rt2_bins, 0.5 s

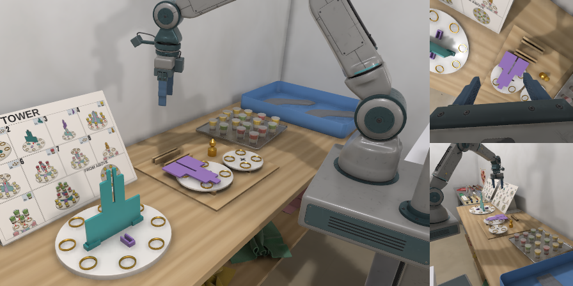R 614 132 293, 5 -1 -100, 40 -92 3, 79. Camera 30 962 630, 41 -81 -43, -88 -47 6

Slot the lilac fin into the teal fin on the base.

0 108 117 111 112 154 194 71
